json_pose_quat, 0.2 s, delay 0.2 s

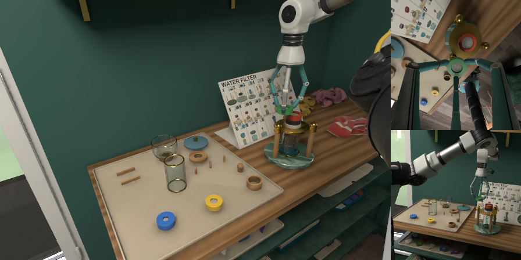R 147 -672 237, 1 1 -100, -81 59 0, 48, tips 0 -27 199, 27 16 199, -28 17 199. Base. Camera 197 157 575, 28 -84 -47, -95 -29 -6
{"arm": {"position": [0.147, -0.672, 0.237], "rotation": [0.005, -0.455, 0.891, 0.003], "gripper": 0.048, "thumb": [0.000, -0.027, 0.199], "index": [0.027, 0.016, 0.199], "middle": [-0.028, 0.017, 0.199]}, "base": [0.000, 0.000, 0.000]}

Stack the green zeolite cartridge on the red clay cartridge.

{"arm": {"position": [0.107, -0.726, 0.221], "rotation": [0.002, -0.455, 0.891, 0.001], "gripper": 0.033, "thumb": [0.000, -0.021, 0.198], "index": [0.010, 0.010, 0.195], "middle": [-0.011, 0.012, 0.195]}}
